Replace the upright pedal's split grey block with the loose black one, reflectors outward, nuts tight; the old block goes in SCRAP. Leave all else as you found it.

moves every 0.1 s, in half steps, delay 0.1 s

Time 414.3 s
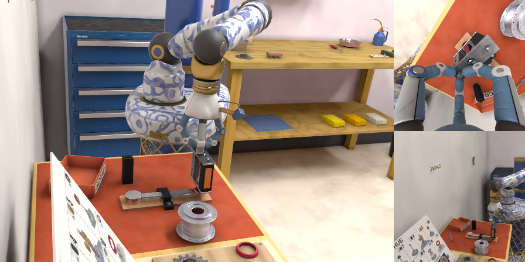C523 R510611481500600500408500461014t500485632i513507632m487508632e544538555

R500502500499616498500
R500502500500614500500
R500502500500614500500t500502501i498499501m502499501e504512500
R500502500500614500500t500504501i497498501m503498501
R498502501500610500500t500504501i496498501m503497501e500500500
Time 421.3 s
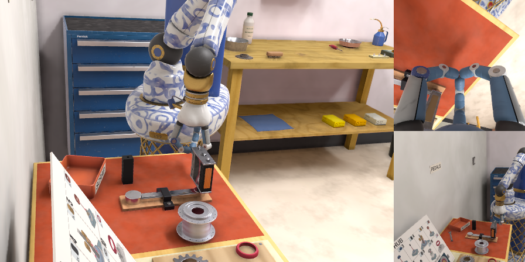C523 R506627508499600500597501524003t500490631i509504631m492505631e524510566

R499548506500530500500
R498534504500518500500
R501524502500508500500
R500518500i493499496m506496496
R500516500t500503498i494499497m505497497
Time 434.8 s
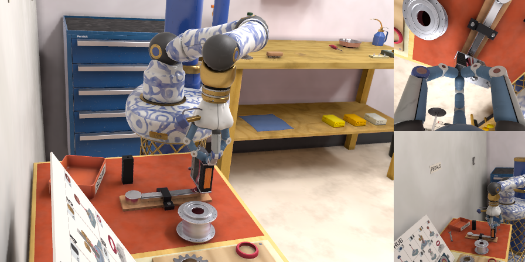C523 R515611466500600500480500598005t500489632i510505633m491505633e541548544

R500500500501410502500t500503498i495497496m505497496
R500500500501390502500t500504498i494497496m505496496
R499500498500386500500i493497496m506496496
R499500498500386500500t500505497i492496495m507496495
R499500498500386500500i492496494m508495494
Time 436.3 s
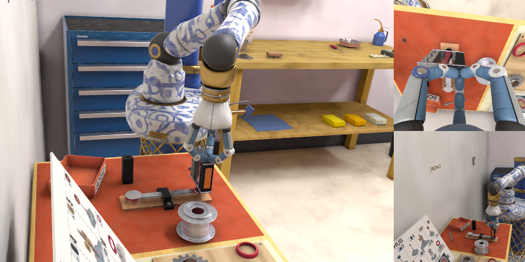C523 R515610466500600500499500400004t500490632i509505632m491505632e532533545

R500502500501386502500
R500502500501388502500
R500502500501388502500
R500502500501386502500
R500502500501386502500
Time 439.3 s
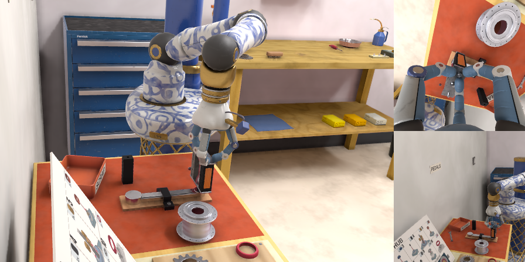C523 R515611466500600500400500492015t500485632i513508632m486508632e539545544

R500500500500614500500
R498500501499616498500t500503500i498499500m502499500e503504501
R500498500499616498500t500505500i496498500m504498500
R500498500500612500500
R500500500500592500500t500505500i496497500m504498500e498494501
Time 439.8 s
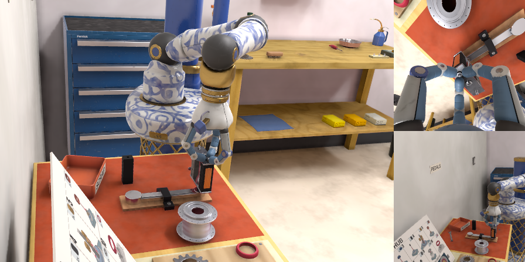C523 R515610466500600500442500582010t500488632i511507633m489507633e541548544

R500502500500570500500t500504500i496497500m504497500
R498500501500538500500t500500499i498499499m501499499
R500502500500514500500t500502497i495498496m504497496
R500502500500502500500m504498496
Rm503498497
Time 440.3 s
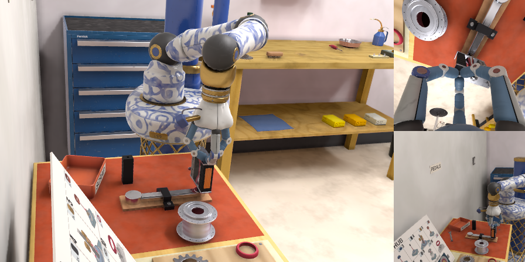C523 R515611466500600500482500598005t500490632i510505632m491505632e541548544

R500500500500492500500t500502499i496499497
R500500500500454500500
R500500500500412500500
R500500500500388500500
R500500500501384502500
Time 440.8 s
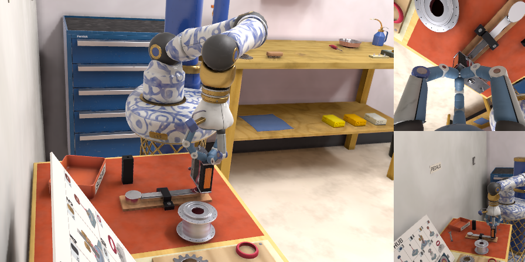C523 R515611466500600500444500583005t500490631i509505632m490505632e540546544

R500500500501384502500i496498497m505498497
R500500500500384500500t500503499i495497497m505497497
R500500500500386500500t500503498i494497496m506497496
R500500500500386500500t500504498m507496496
R500500500500386500500i493496495m507496495
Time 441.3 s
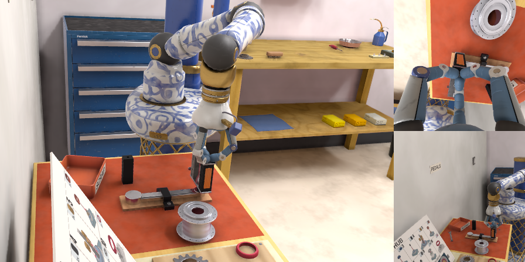C523 R515611466500600500400500492005t500490632i509505632m491506632e537540544

R500500500500386500500t500505497i492496495m508495494
R499500498501386502500
R499500498501386502500
R499500498500384500500
R500502500500384500500
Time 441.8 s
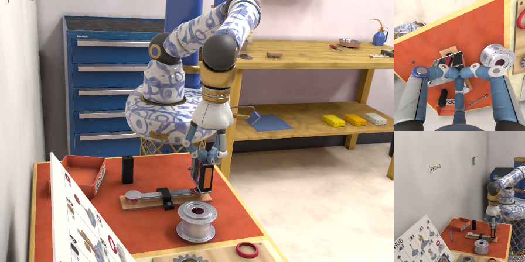C523 R515610466500600500456500410004t500490632i509505632m491505632e533534545

R500502500500384500500
R499502498501386502500
R499502498501386502500e473476498
R499502498501384502500
R500502500500384500500e483484499
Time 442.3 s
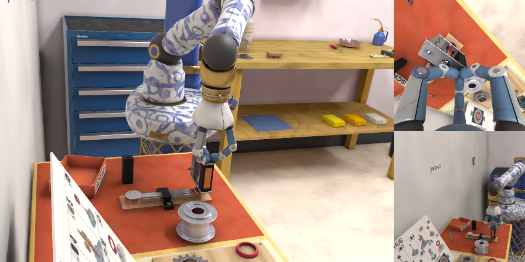C523 R515610467500600500556500417004t500490632i509504632m491505632e527528545

R500502500500386500500
R500502500501388502500e500500500
R500502500501384502500e503504501
R500502500501384502500e503502501
R500502500500388500500t500504498i494498496m505496496e506504501
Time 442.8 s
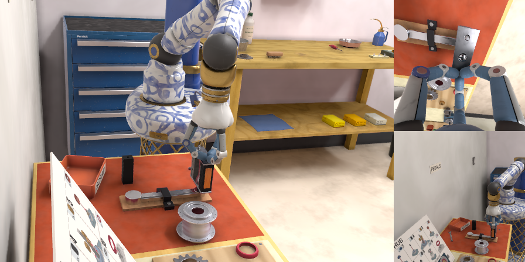C523 R515610467500600500600500507004t500490632i509504632m491505632e524525544

R500502500500406500500t500501500i498499499m502499499
R500502500501438502500t500499500i501500500m499500500
R500502500500506500500t500498500i501501500m499501500
R500502500500574500500t500497500i502501500m498501500
R501502502500610500500t500497500i503501500m497502500
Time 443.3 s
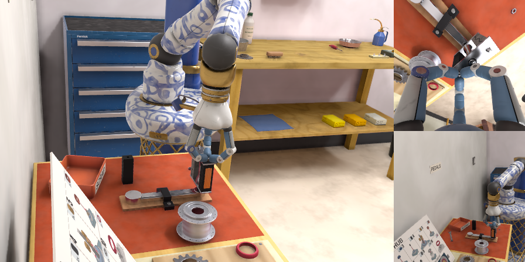C523 R515610466500600500588500547006t500489632i510505632m490506632e524525545

R500500500500616500500t500497500i503502500m497502500
R500500500499616498500m498501500
R500500500499614498500
R500500500500614500500i501501501m499500501
R500500500500616500500t500499501
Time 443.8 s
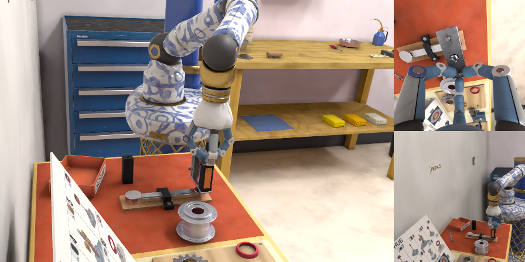C523 R515611467500600500585500448013t500485632i513507632m487507632e531531545

R500500500499614498500
R500500500499614498500
R498500501499614498500
R498500501502614499500
R500500500499614498500
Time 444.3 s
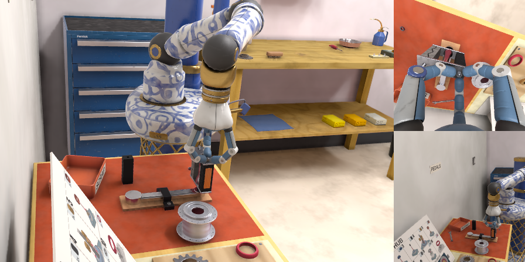C523 R515611466500600500498500400015t500485633i514507633m487507633e536538545

R500500500499616498500
R500500500500614500500
R500500500500614500500
R500500500499614498500
R500500500499616498500
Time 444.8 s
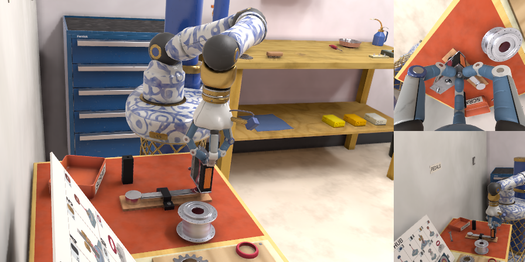C523 R515611466500600500413500451015t500485633i514507633m487507633e539544544

R497500499500616500500
R500500500500614500500
R500500500499614498500e503504501
R500500500499614498500t500503500i497499500m502499500
R498498501500616500500t500505500i495498500m504498500
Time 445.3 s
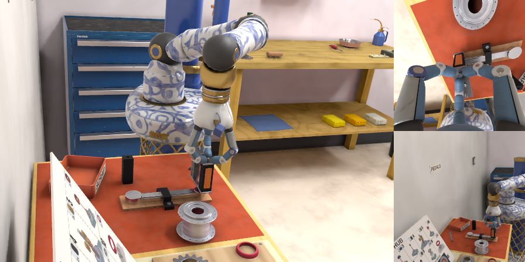C523 R515611466500600500414500552015t500485633i513507633m487507633e541548544

R500500500500612500500t500505500e498496501
R500500500500592500500t500505500i495497500m504498500
R500500500500568500500t500500499i498499498m501499499
R500500500500536500500t500503497i495497496m504497496
R500500500500500500500t500505495i492496493m508495493
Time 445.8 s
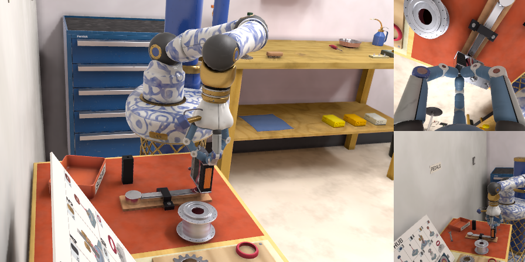C523 R515611466500600500479500598007t500489633i510505633m490506633e541548543

R500500500500450500500t500506496i491495493
R500500500500410500500t500503498i494498496m505497496
R500500500500390500500
R500500500500386500500t500503498i493497495m506496496
R500500500500386500500t500504497i492497494m507495495
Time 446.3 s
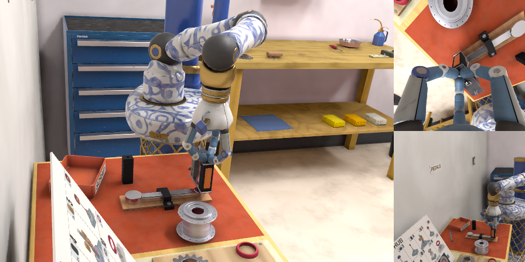C523 R515611466500600500425500566005t500490631i509505632m491506632e539545544

R500500500500386500500i491496494
R500500500500386500500
R500500500500386500500
R500500500501386502500
R500500500499384503500e492484503
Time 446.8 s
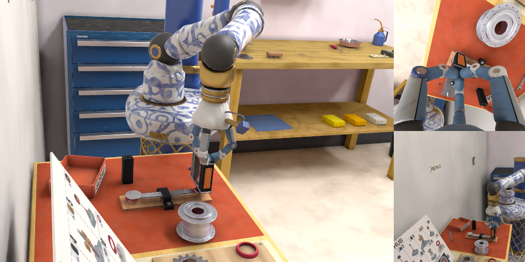C523 R515611466500600500405500469005t500490631i509505632m491505632e536539544

R500500500500386500500
R500500500500386500500
R500500500500386500500
R500500500501388502500
R500500500501388502500
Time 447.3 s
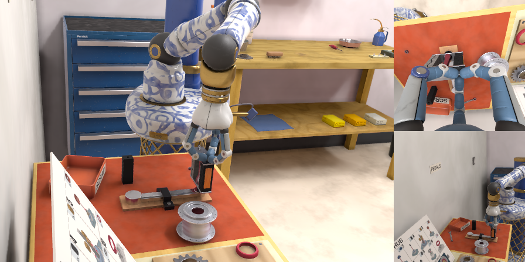C523 R515611466500600500478500402005t500490631i509504632m491505632e533533545

R500500500500386500500
R500500500500386500500
R500500500501386502500
R500500500501388502500
R500500500501386502500
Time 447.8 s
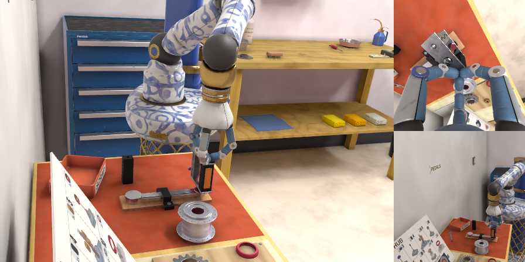C523 R515611467500600500573500432005t500489631i509504632m491505632e528528545

R500500500500388500500
R500500500500388500500e494496499
R500500500501386502500i492498495e507506500
R500500500501388502500t500504498i494498496m505496496e504504500
R500500500500406500500t500501500i498499499m502499499
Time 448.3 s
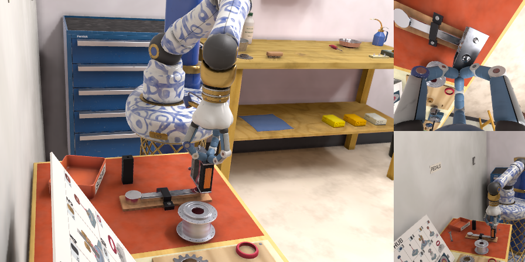C523 R515610467500600500596500528005t500489631i509504632m491505632e525525545

R500500500500430500500t500499500i501500500m499500500
R500502500500462500500t500498500i501501500m499501500
R500502500500486500500t500498500i502501500m498501500
Rt500497500i502501500m498502500
Ri502501500m498502500
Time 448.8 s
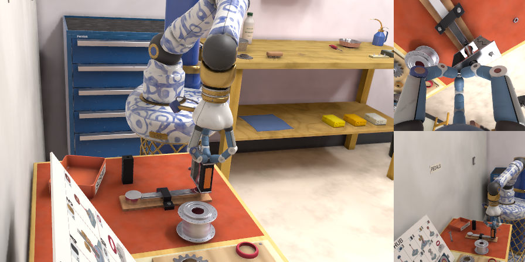C523 R515611467500600500576500565009t500487632i511505632m489506632e523524544

R500500500500508500500
R500500500500546500500i502501500m499501500
R500500500500588500500t500499501i501501501
R500500500500610500500i501501501m499500501
R500498500500614500500
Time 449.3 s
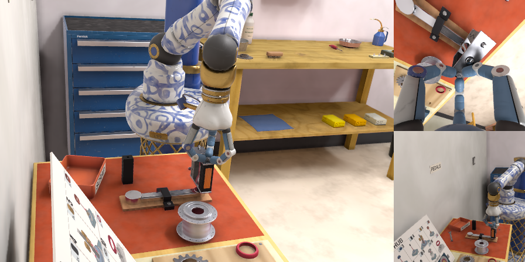C523 R515611467500600500596500528013t500485632i513507632m487507632e525526545

R499500498499616498500
R500500500499614498500
R500500500500614500500
R500500500500616500500
R500500500499616498500
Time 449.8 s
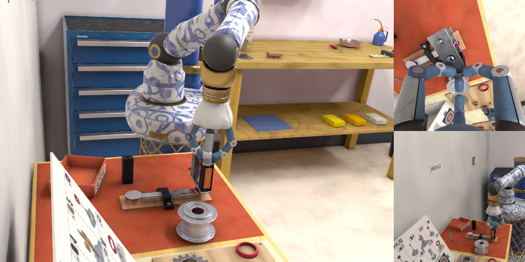C523 R515611466499600500572501431014t500485632i513507633m487507633e532532545

R500500500499614498500
R500500500499612498500
R500500500499614498500
R498500501499616498500
R498500501502616499500
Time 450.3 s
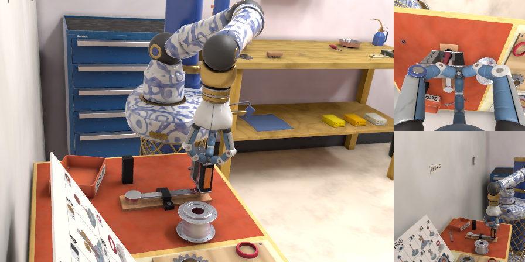C523 R515611466500600500477500403014t500485632i513507633m487507633e536538545

R500500500502614499500
R500500500500614500500
R500500500497614499500
R500500500499614498500
R500500500499614498500
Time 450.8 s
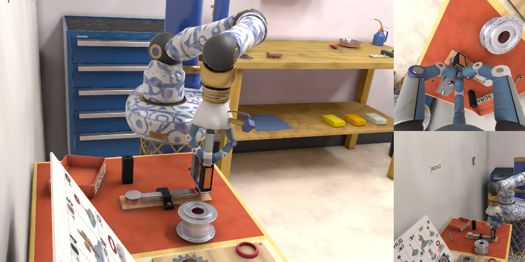C523 R515611466500600500404500471014t500485632i513507633m487507633e539544544

R500500500500616500500
R498500501500614500500
R500500500499612498500t500503500i497499500m503499500e502504499
R500500500500614500500t500505500i495498500m505498500
R500500500500612500500t500505500e502504499
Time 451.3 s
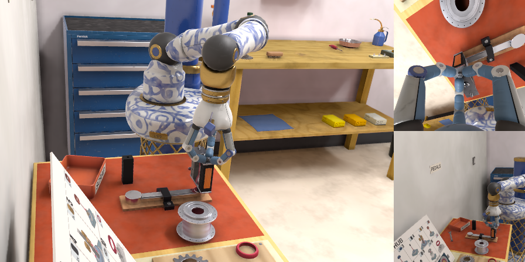C523 R515611466500600500427501568012t500486633i512507633m488507633e541548544

R499500498500594500500t500505500i499500500m504497500e496490500
R500500500499570498500t500501499i497499498m502498498
R500500500500534500500t500502497i494497495m505496495
R500500500500500500500t500505495i490495492m508494492
R500500500500454500500t500504497i492496495m506496495
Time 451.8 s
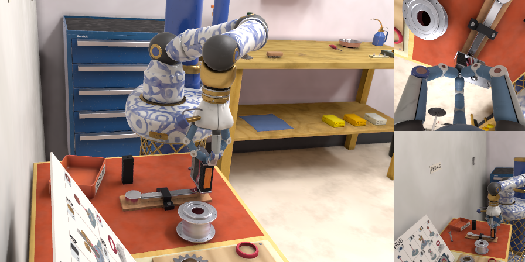C523 R515611466500600500480500598007t500489632i511506632m491506632e540547544

R500500500500414500500t500503498i493497496
R500500500500396500500m506498497
R500500500501394502500t500503498i493496496m507498496
R500500500501394502500t500504498m508498496
R500502500500392500500i493495495m508497495
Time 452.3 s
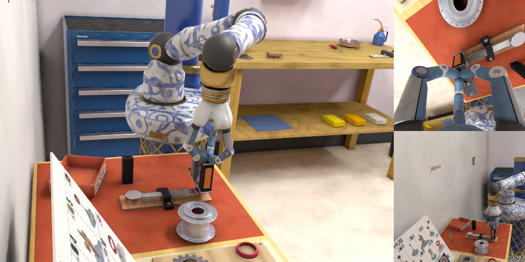C523 R515611466500600500416500554004t500490631i508506631m491504631e539543544

R500502500500392500500i493494495
R500502500500392500500
R500502500500394500500t500504497m508498495
R500502500500394500500
R500502500501392502500e491488501
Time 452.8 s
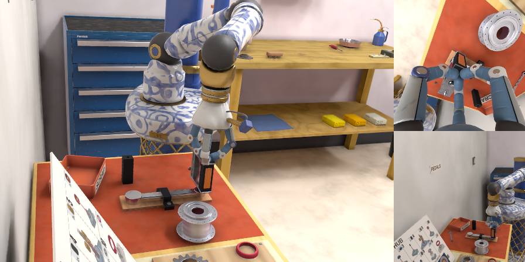C523 R515611466500600500408500461004t500490631i508506631m491504631e536537544

R500502500501392502500
R500502500500392500500
R500502500500394500500
R500502500501394502500
R500502500501394502500
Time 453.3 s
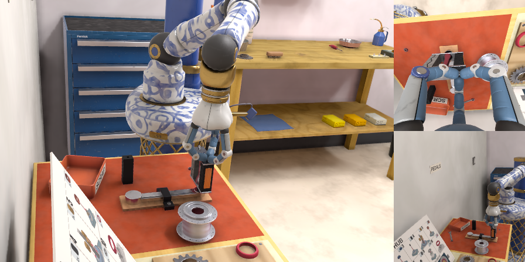C523 R515611466500600500481500402004t500490631i508505631m491504631e532533545

R500502500500392500500
R500502500500394500500
R500502500501392502500
R500502500501394502500
R500502500501394502500
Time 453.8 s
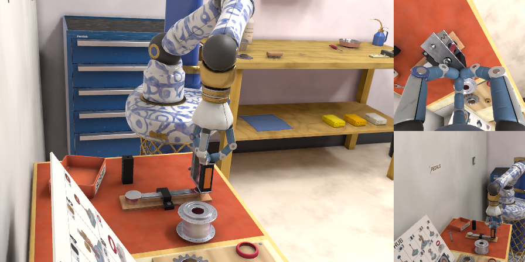C523 R515611466500600500571500430004t500490631i509505631m491504631e527528545

R500502500500394500500e493494500
R500502500500394500500
R500502500501394502500e503502501
R500502500501392502500i494494496m508499496
R500502500501392502500e503502501
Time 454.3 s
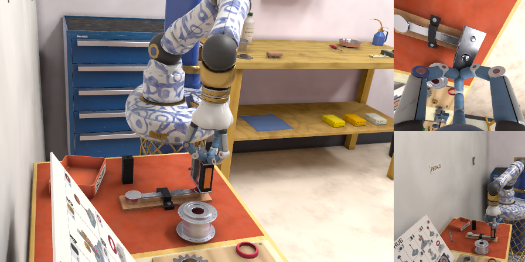C523 R515611466500600500598500519004t500490631i509505631m491504631e524525544

R498502501500392500500
R500502500500394500500
R500502500500412500500
R500502500500432500500i493496495m507497496
R501498502498462501500
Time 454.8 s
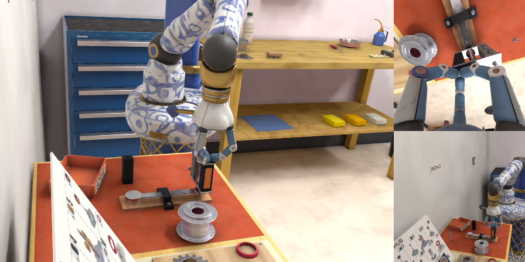C523 R516611467500600500547500588004t500490631i510504632m492506631e522523544

R498494501500486500500
R498490501500498500500
R500486500
R500482500
R500480500
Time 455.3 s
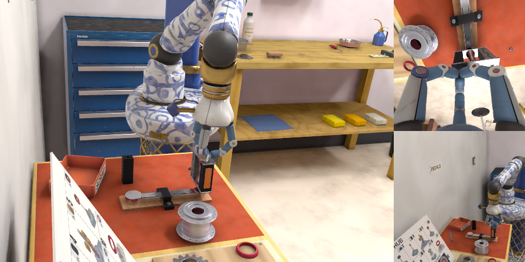C523 R516608467500600500536500593004t500489631i509504632m492505631e520522545

R498486501
hold
R500500500
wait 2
Rt500505497i492497495m506496496
R495500508500504500500
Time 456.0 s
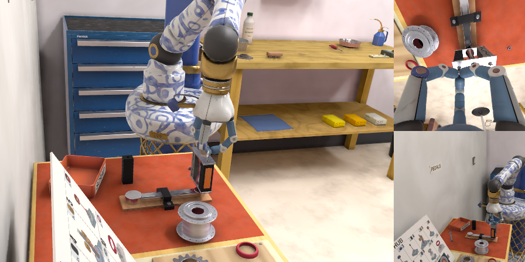C523 R515606467500600500537500593004t500489631i509504632m492505631e520521545

R487500525500512500500
R480500543500524500500
R474500559500532500500
R469500567500538500500
R468500568502540499500
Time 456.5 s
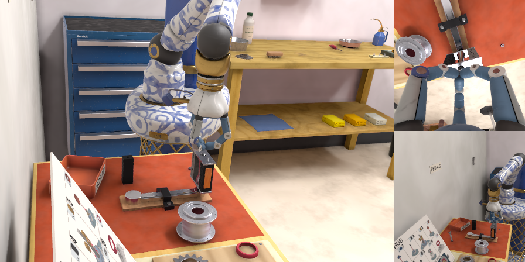C523 R512606475500600499551500586004t500489632i509505632m492505632e520516552

R469502567503538501500
R470506564503538501500
R470512562501540502500
R473518555500540500500
R478526547502540499500
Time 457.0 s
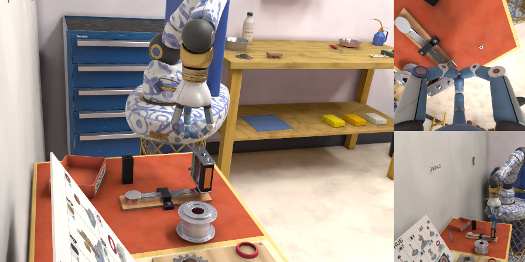C523 R503608492500600499578500563004t500489632i509505632m491505632e519508564

R481532541503538501500t500504497i495496496m506498496
R484540534501538502500t500503498i496497497m504499497
R485550529501538502500
R490558521500540500500
R492564514500540500500
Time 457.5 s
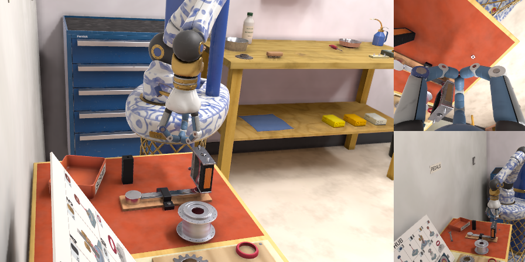C523 R498617503500600500595500532005t500489632i509505632m491505632e521508566

R495568510500538500500t500504497i495497496m505497496
R496570509500538500500t500505497i494496496m506497496
R497562507500532500500t500505496i493496495m507496495
R498546504500522500500
R498532501499512498500
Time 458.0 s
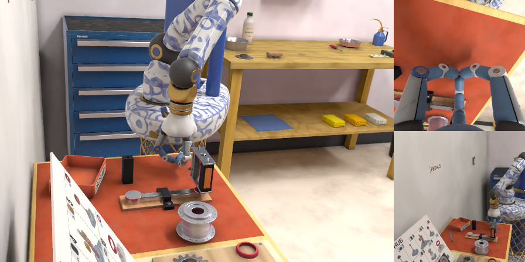C523 R497635506499600500600501498004t500490631i509504632m491505632e527517558

R500522500
R500512500t500503499i496498498m504498498
R500506500500502500500t500500501i499500500m501500500
Rt500499500i501500500m499501500
Rt500498500i502501500m498501500
